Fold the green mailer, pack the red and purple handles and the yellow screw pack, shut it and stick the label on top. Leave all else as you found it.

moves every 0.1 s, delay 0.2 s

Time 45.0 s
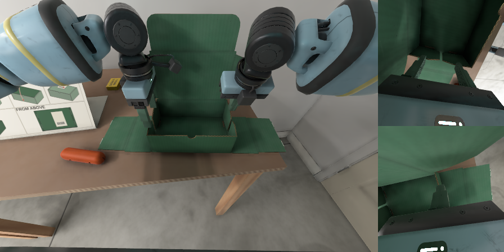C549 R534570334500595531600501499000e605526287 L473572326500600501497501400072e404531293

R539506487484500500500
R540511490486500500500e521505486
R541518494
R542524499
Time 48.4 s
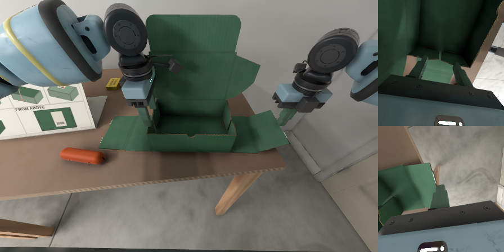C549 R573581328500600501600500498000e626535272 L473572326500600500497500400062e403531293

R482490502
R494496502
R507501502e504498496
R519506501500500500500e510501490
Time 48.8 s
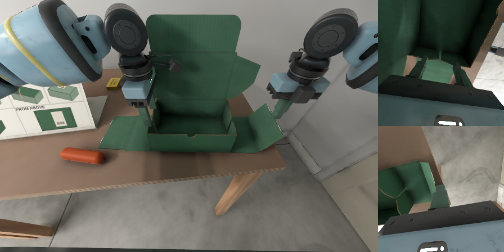C549 R566574328500600501600500498000e622532275 L473572326500600501497501400062e403531293

R525512501e513504487
R524519501
R519523501
R512527501
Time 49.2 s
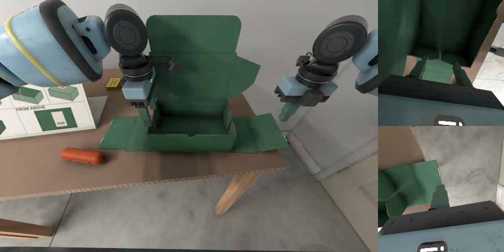C549 R575578328500600501600500498000e625533272 L473572326500600500497500400062e403531293

R505527501
R502522501
R499515502
R495505502
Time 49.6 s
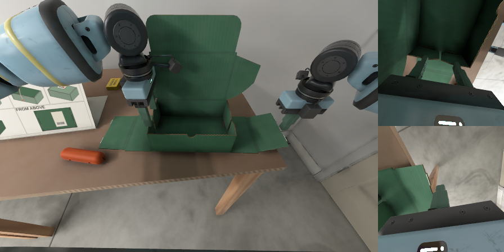C549 R579588327500600501600500499000e628537269 L473572326500600500497500400062e403531293

R491495502
R487486501
R485481502
R480482502e490488510
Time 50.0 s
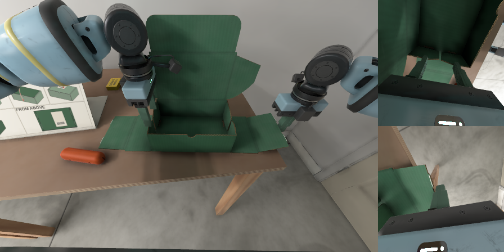C549 R577589328500600501600500498000e628538270 L473572326500600500497500400062e403531293

R474489502
R470503502
R469518502
R474527502
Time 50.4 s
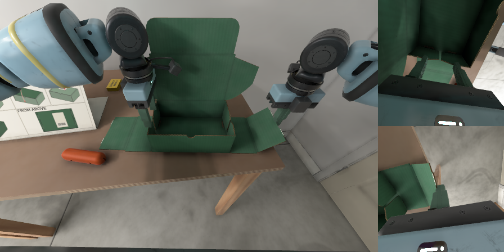C549 R569582329501600502600499497000e624535274 L472574327500600501497501400062e403531293

R484521502
R490518501
R491515501
R493509501
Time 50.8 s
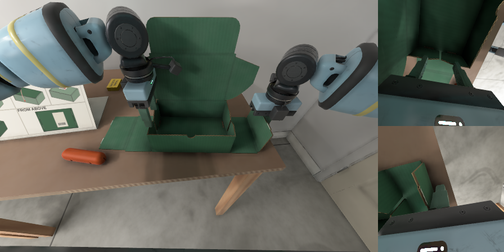C549 R560591328500600501600500498000e619538279 L473573327500600501497501400062e403531293

R494502502
R495498502
R495493501
R495487501
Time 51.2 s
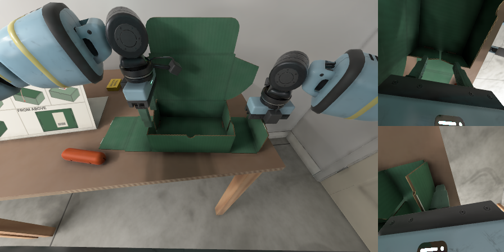C549 R558593328500600501600500498000e617540280 L473573327500600501497501400062e403531293

R493483502e496489503
R491479502
R488477502
R484475502500501501500
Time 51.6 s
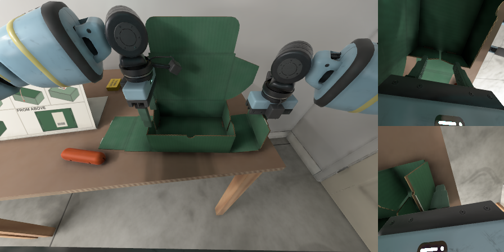C549 R557587328501600501600500498000e617537280 L473573326500600500497500400063e403531293

R483474502502501501500
R482475502507500500500
R480477502513500500500
R477479502516500500500
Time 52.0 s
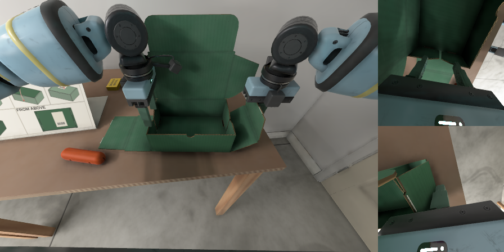C549 R551576328500600503600500498000e613532283 L473573326500600500497500400062e404531293

R475482502517500500500e493486502
R473488502516500500500e490486504
R473494502515500500500e488491506
R478498502512500500500
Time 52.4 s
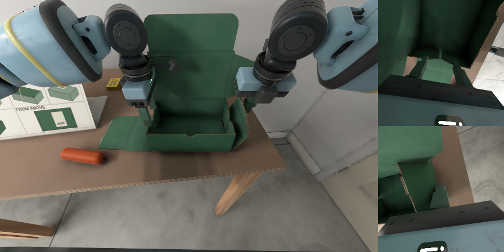C549 R541567328500596527600500498000e611526283 L473572326500600501497501400062e403531293

R485500502508500500500
R492501502
hold
hold
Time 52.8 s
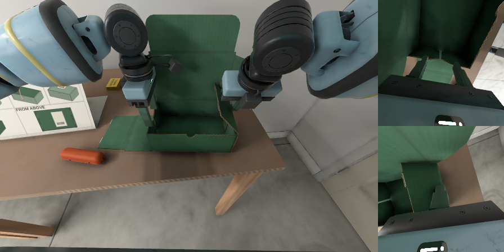C549 R533566329501591541600500498000e606524286 L473572326500600501497501400062e403531293

hold
R500501501500500500540
R500501501500500500540
R499501501500500500540
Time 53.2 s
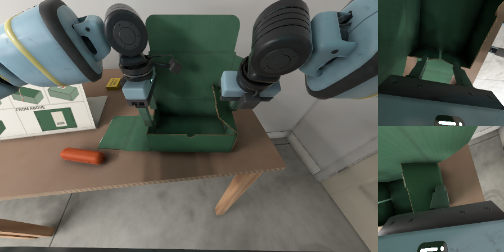C549 R533566329501591541600500498000e606524286 L473572326500600501497501400062e403531293

R498501502500500501540
R498501502500499501529
hold
R500501501499500500500
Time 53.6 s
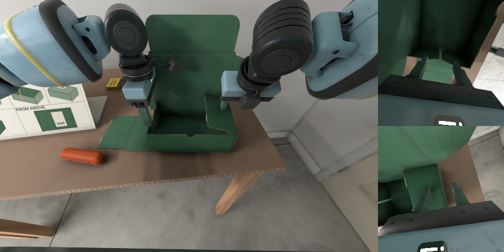C549 R532566329500591542600501498058e606524286 L473572326501600501497501400062e403531293

hold
R499505501
R498511501500500499500
R497516502
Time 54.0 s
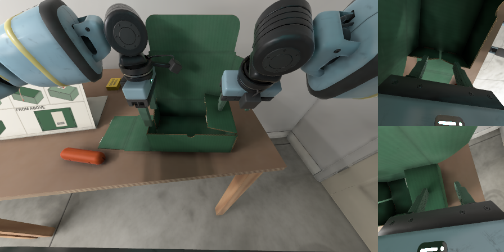C549 R533566329500591541600501498065e606524286 L473572326501600501497501400062e403531293

R494517502
R490515502
R484513502
R486513502
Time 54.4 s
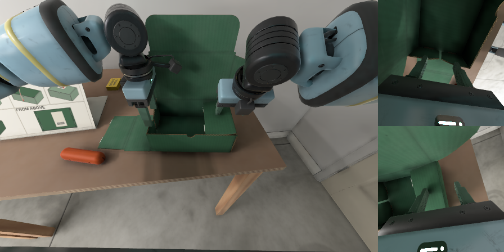C549 R531571329500591542600501498064e605526287 L473572326500600501497501400062e403531293

R495515502
R503518501500500500487
R507520501
R509518501499500498481
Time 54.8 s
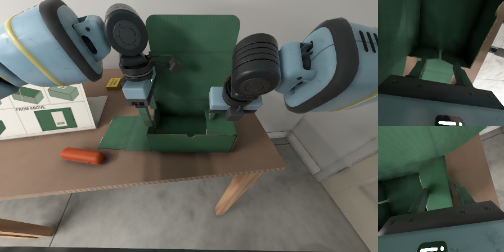C549 R527576329500591542600501498064e602529289 L473572326501600501497501400063e404531293

R510513501499501495500e500500500
R511510502499502491490e493495503
R512509502499503487500
R514509502499503486500
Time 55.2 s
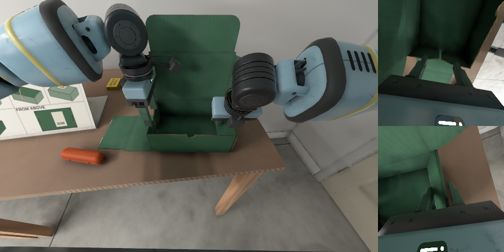C549 R530583329504591541600496497032e603531289 L473572326501600500497500400063e403531293

R515510502499503488500
R514510502499503491500
hold
R510513502
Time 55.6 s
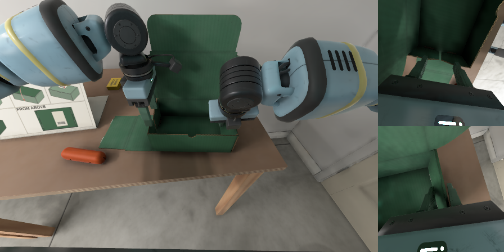C549 R533583329518589541598483494030e599529291 L473572327501600501497501400063e404531293

R510517502498501496500
R509522502
R509528502
R509528502
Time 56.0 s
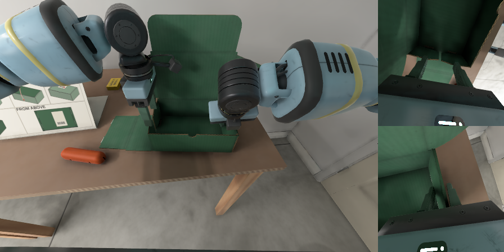C549 R533583329519589542598482494030e598529292 L473572327501600501497501400063e404531293

R508526502
R507525502
hold
hold
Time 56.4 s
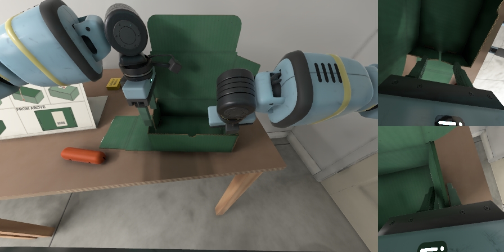C549 R533588329520589541598481494031e598532292 L473572327501600501497501400063e404531293

hold
hold
hold
R506525504
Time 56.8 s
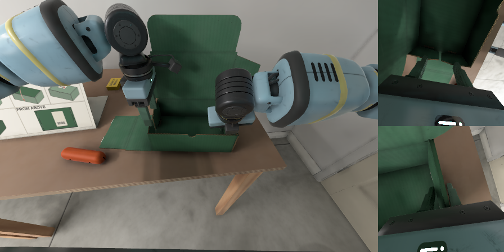C549 R534588329521590539598479494030e597532293 L473572327501600501497501400063e404531293

R505527504
R505528504501500499497
hold
hold
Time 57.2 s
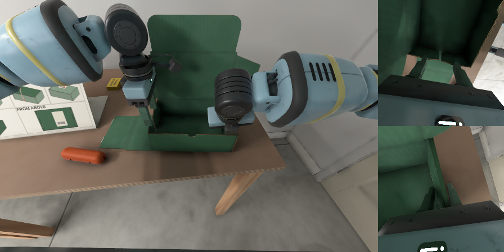C549 R534589328522590538598479494031e597532293 L473572327501600501497501400063e404531294

hold
hold
hold
hold
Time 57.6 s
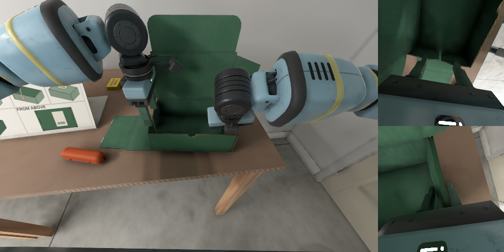C549 R534589328522590537597479494031e597532293 L473572327501600501497501400063e404531294

hold
hold
hold
hold
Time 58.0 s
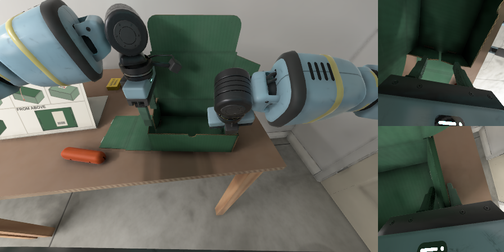C549 R534589328522590537597479493031e597532293 L473572327501600501497501400063e404531294

hold
hold
hold
hold
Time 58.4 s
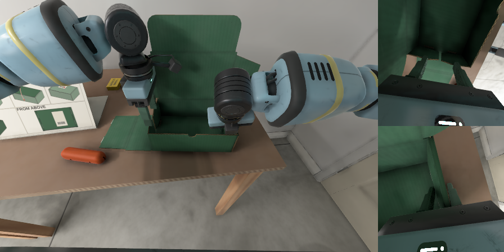C549 R534589328522590537597479493031e597532293 L473572327501600501497501400063e404531294

hold
hold
R505520505503499500490
R505515505e502503499
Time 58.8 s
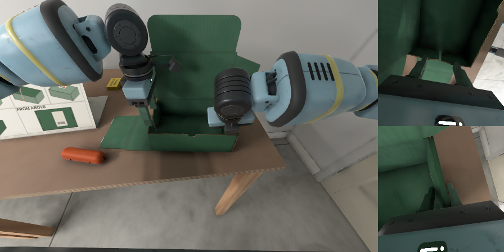C549 R534589328522590537597478493031e597532293 L473572327501600501497501400063e404531294

R504509505504499499500
R503502505
R503497505
R503492505
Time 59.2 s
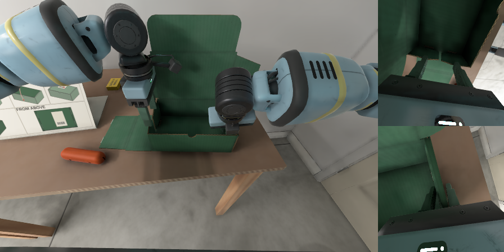C549 R535589328523590536597479492026e597531292 L473572327500600500497501400063e404531293

R503493504504499499500
hold
R503499503
hold
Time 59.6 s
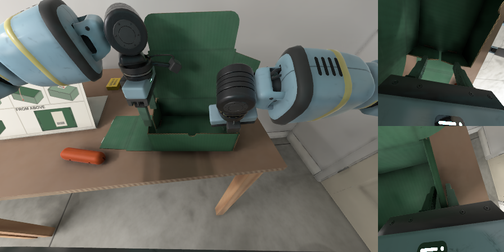C549 R535587328523590537597479492024e597530292 L473572326500600500497500400063e404531293

hold
R503503503
R503508503503499499503
R503512503
R502512503
R502517502
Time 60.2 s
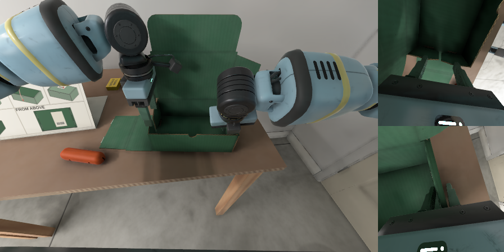C549 R535588328522590538598479493027e598531292 L473572326501600500497501400063e403531293

R502520502
R502521502
hold
hold
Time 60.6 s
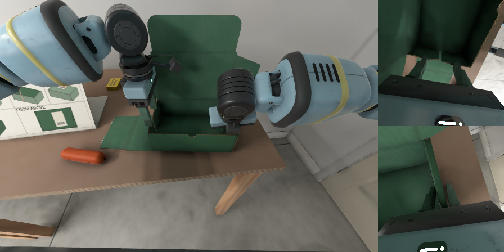C549 R535589329521590538598480493027e598532292 L473572327501600501497501400063e404531293

hold
L498510501500499501500
R502514503 L498507501500497501500
R501510503e498500501 L498502501500494501500
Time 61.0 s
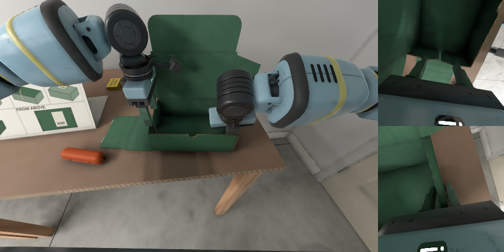C549 R535589328522590537598479493027e598532292 L473572327501600501497501400063e404531293

R501507503 L498496501500489501500e499493499
R500505504 L496489502500484501460e498489497
R500504504 L490488502500482500460e493490495
L483493502499481500460
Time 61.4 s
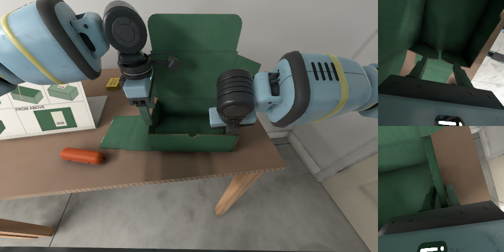C549 R535589328522590537597479493027e597531292 L472571326500600501509501400061e403530293

L478497502500481500460
L477500502500481500500
L476501502500481500500
L476502503500481500500
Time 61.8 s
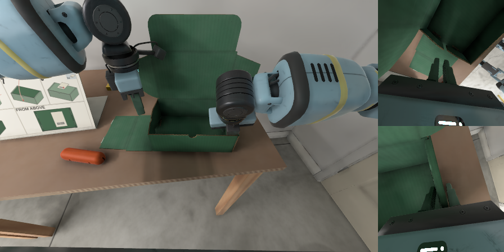C549 R535589328522590538597479493027e597531292 L465568327500600501537501407004e399527290

L476503503500481500500
L477505502499481500500
L478507502499481500500
L479510503500481500500e486502490
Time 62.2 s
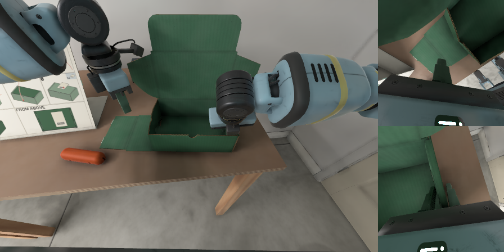C549 R535589328522589539597479493027e597531292 L455568328500600501562501421000e392528286

L479512503500481501500e488502491
L479513503499481501500e488504491
L480515503499481500500
L480514503500481500500
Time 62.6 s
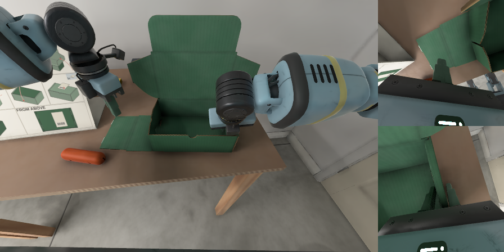C549 R535589328522589539597479493027e597531292 L445572328499600501581501442000e386530282

L481515503500481500500
L481515503500481500500
L480515503500481500500
L481515503500482500500
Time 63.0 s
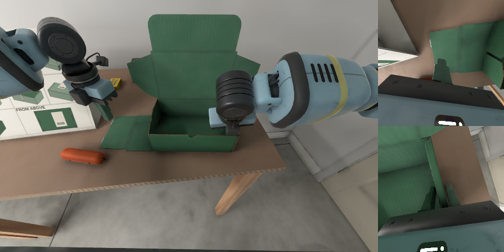C549 R535589328522589539597479493027e597531292 L437578329500600500595500468000e381533278

L486514502500485500500
L490513502500487500500
L493514502
L495516501500498500500e498502498
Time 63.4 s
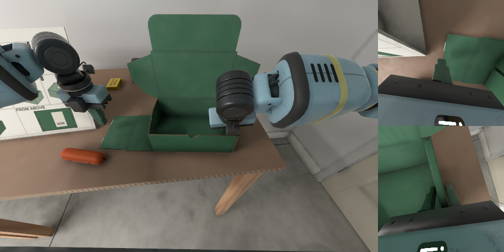C549 R535589328522589539597479493027e597531292 L430584330500600500600500492000e377536274

L497517501
L499515501
L500511500
L500504501
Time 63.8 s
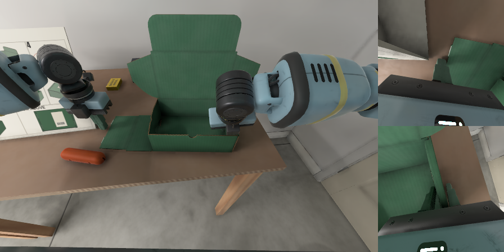C549 R535589328522589539597479493027e597531292 L428591330500600501600500496000e375537273

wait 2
L503503501
L505503501
L508503501
L509502501
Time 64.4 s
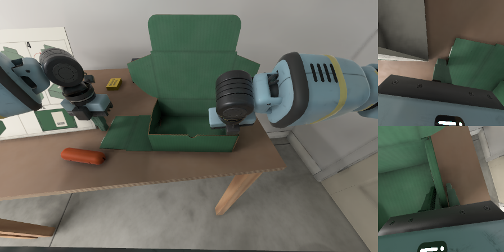C549 R535589328522589539597478493027e597531292 L428592331499600501600501496000e376538273

L508497501
L505492501
L506486501
L507482501
